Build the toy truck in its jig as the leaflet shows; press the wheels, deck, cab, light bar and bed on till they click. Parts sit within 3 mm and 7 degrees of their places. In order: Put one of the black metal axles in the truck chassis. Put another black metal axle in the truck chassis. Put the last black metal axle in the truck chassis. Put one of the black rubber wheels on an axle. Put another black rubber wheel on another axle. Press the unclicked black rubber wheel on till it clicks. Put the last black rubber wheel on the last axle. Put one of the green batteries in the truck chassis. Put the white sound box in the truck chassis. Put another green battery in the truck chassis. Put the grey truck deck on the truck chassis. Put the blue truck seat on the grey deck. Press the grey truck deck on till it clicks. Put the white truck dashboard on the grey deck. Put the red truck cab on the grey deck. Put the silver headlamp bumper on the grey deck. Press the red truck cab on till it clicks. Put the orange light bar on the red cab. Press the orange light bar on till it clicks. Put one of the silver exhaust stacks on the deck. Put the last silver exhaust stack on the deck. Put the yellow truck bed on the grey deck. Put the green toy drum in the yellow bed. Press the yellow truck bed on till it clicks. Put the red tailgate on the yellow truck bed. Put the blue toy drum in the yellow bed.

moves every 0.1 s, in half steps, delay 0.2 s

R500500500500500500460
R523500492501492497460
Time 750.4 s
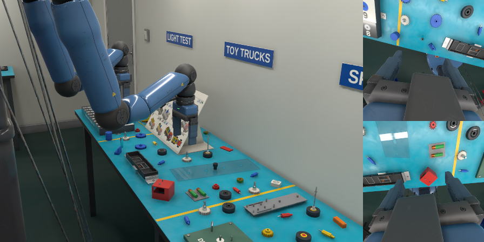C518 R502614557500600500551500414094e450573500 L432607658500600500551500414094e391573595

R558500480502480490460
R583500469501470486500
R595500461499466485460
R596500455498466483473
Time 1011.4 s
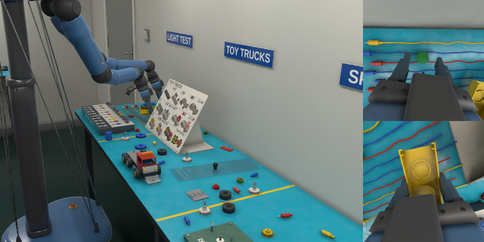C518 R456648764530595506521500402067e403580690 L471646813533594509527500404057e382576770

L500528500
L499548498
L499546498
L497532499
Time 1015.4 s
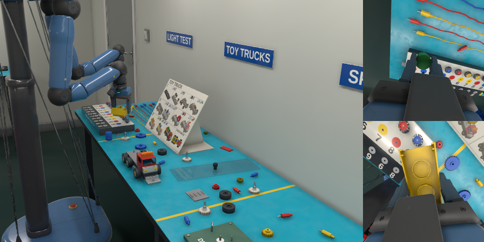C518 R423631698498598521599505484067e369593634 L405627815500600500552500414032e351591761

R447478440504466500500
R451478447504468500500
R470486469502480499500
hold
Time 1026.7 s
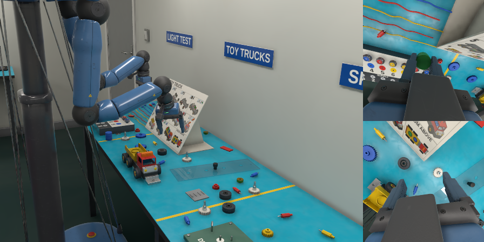C518 R493631626518593531598487483084e414594571 L448627746500600500552500414032e395591691

R589498505520532494500
R588506507519530492500
R588510507519530492500
R588508503520530494500
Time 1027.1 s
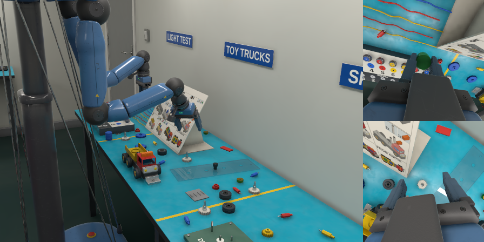C518 R512629627530587539590487458084e422595575 L448627746500600500552500414032e395591691

R587506497520530494500
R585504493521530493500
R583504490521530493500
R583502485520530494500
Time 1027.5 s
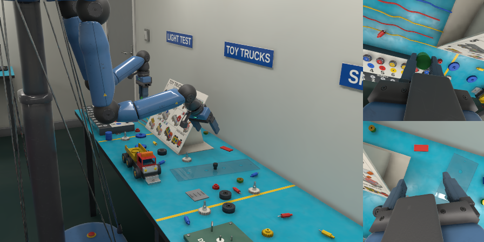C518 R532630628544579543577492437084e431594579 L448627746500600500552500414032e395591691

R581500482520530494500
R581498477520530491500
R578496472520530491500
R576494468521530493500
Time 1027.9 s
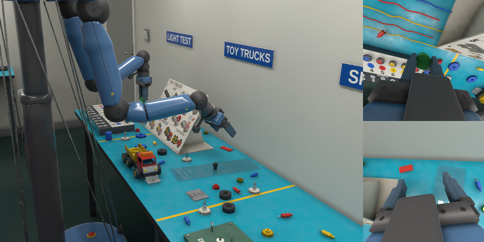C518 R551631625557570543560500420084e440593580 L448627746500600500552500414032e395591691

R574494465521530493500
R568494466520528494500
R548504492512516496500
R526518527
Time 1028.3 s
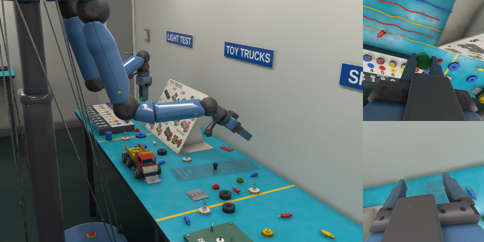C518 R569630618570559539541512409084e449591581 L448627746500600500552500414032e395591691

R495530562495490503500
R468536585488480504500
R454540593485474506500
R450538593483472507500
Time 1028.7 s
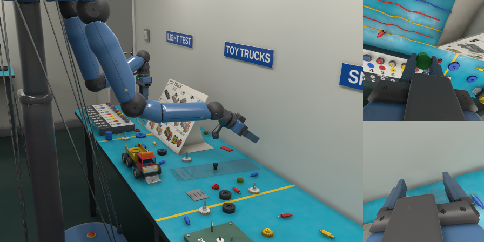C518 R575633623572558539537515408084e455589583 L449627746500600500552500414032e395591691

R445536588484472504500
R443538585484474504500
R447534574487476505500
R453528561488478504500
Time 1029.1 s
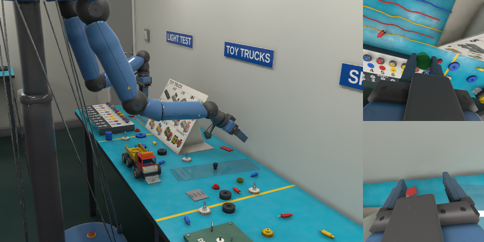C518 R564642643561565545555506416084e455588588 L448627746500600500552500414032e395591691

R471516536492486502500
R490504512
hold
hold
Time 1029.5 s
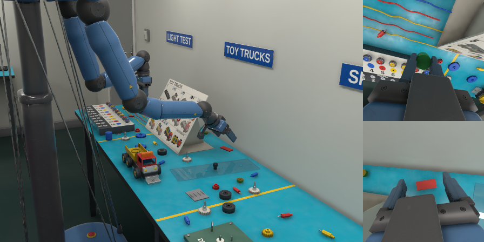C518 R554648657553571547567500426084e454588592 L448627746500600500552500414032e395591691

hold
hold
R501498497
hold
